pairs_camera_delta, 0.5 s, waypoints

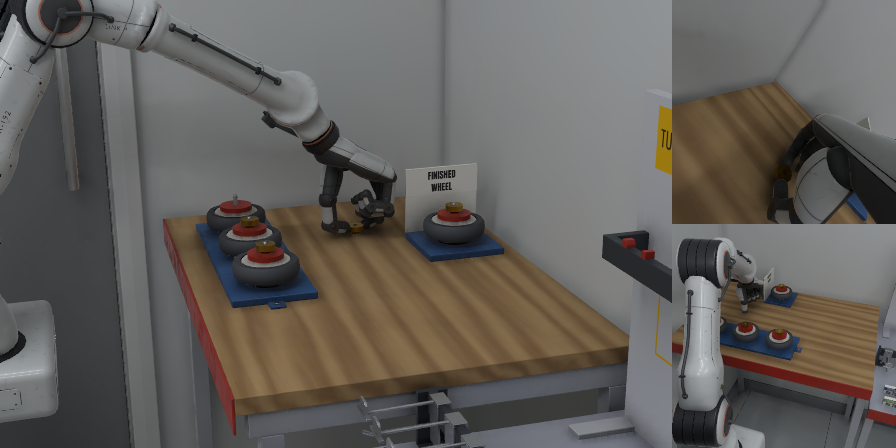R 37 16 1920, 2 96 29, 86 -16 49, 12, tips 25 42 155, 25 89 157, 9 62 105, -14 57 94, -31 55 85. Base. Camera 590, -2 -95 -30

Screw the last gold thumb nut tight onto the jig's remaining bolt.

position x=-3 y=-6 z=-1 rotation rx=+0.4 ry=-1.4 rz=-0.6 grip=-12 thumb thumb_x=+0 thumb_y=+6 thumb_z=-3 index index_x=+1 index_y=-6 index_z=-3 middle middle_x=+0 middle_y=+0 middle_z=-7 ring ring_x=+0 ring_y=+0 ring_z=-6 little little_x=+2 little_y=+2 little_z=-6 | base forward=+0 left=+0 turn_left=+0.0
